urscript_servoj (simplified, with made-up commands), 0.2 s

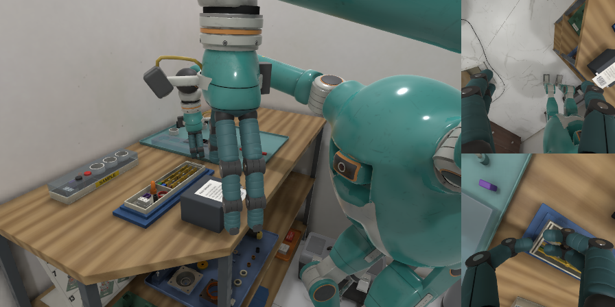R joints 113 84 -79 105 106 -89 -36, 486 -285 62, -11 2 -99, 12 99 1, 13, tips 0 -16 130, 12 14 130, -12 15 131. L joints 156 75 -102 83 -59 103 -51, 522 263 289, 0 0 -100, 0 -100 0, 126, tips 0 75 145, 12 -74 147, -12 -74 147. Torso joints 355. Base. Camera 593 555 462, -22 -88 -42, -97 23 3
right: servoj([1.9764, 1.4615, -1.3872, 1.8384, 1.8424, -1.5525, -0.6337])
right: rq_move(229)
right: set_thumb([0.000, -0.016, 0.130])
right: set_index([0.012, 0.014, 0.130])
right: set_middle([-0.012, 0.015, 0.131])
left: servoj([2.7177, 1.3064, -1.7729, 1.4515, -1.0376, 1.8032, -0.8850])
left: rq_move(0)
left: set_thumb([0.000, 0.075, 0.145])
left: set_index([0.012, -0.074, 0.147])
left: set_middle([-0.012, -0.074, 0.147])
set_torso([0.355])
set_base([0.000, 0.000, 0.0000])

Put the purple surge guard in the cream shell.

right: servoj([1.9449, 1.5772, -1.3547, 1.9840, 1.8044, -1.5395, -0.9070])
right: rq_move(228)
right: set_thumb([0.000, -0.015, 0.130])
left: servoj([2.7166, 1.3065, -1.7736, 1.4527, -1.0381, 1.8020, -0.8846])
set_base([0.000, 0.000, 0.0001])
